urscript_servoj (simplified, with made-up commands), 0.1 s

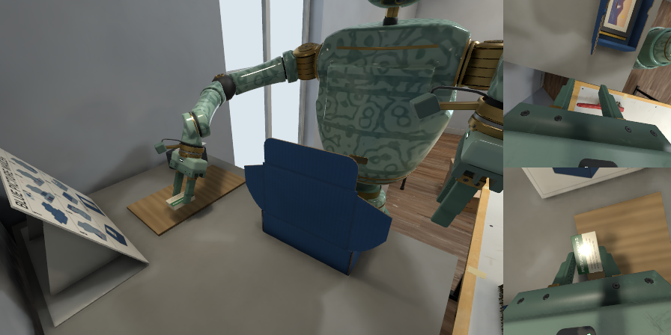R joints 75 54 -80 88 82 -74 64, 596 -349 72, 42 -3 -91, -8 -100 0, 43. L joints 96 44 -77 88 137 -118 -5, 525 224 240, -1 -17 -99, -100 1 1, 45. Torso joints 348. Base. Camera 915 194 474, -67 -57 -48, -62 78 -5
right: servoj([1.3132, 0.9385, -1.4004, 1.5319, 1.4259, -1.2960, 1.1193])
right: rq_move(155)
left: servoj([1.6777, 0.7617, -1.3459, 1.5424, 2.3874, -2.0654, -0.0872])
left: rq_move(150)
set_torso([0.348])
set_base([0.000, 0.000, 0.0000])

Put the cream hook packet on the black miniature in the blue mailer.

right: servoj([1.3853, 0.9607, -1.4318, 1.6747, 1.4665, -1.3944, 1.2476])
right: rq_move(178)
left: servoj([1.6790, 0.7620, -1.3461, 1.5445, 2.3881, -2.0656, -0.0852])
set_base([0.000, 0.000, -0.0002])
